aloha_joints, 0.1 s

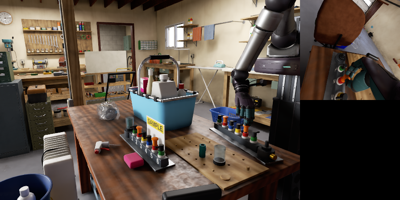R joints -26 70 -31 126 -52 -67 14, 381 69 118, 1 0 -100, 58 81 1, 9, tips 15 34 124, 24 59 125, 7 57 124, -10 40 66, -22 39 60. Torso joints 846. Base. Camera 1165 652 435, -44 -87 -22, -89 45 -3
[-0.455, 1.215, -0.543, 2.192, -0.910, -1.165, 0.244, 0.09, 0.015, 0.034, 0.124, 0.024, 0.059, 0.125, 0.007, 0.057, 0.124, -0.010, 0.040, 0.066, -0.022, 0.039, 0.060, 0.846, 0.000, 0.000, 0.000]

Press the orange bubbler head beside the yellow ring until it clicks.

[-0.450, 1.228, -0.542, 2.192, -0.910, -1.164, 0.239, 0.09, 0.015, 0.035, 0.124, 0.023, 0.059, 0.125, 0.007, 0.058, 0.126, -0.010, 0.040, 0.066, -0.022, 0.039, 0.060, 0.846, 0.000, 0.000, 0.000]
